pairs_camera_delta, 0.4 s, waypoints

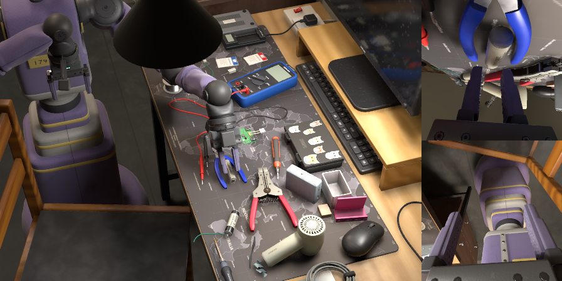R -327 -116 1649, 3 72 69, -96 21 -18, 68. L 47 63 1670, 18 98 10, 97 -19 16, 20. Camera 1241, -3 -72 -69

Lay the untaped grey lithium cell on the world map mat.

R: position x=+0 y=+0 z=+0 rotation rx=+0.0 ry=+0.1 rz=+0.0 | L: position x=+1 y=+11 z=+9 rotation rx=+0.6 ry=+0.0 rz=+0.3
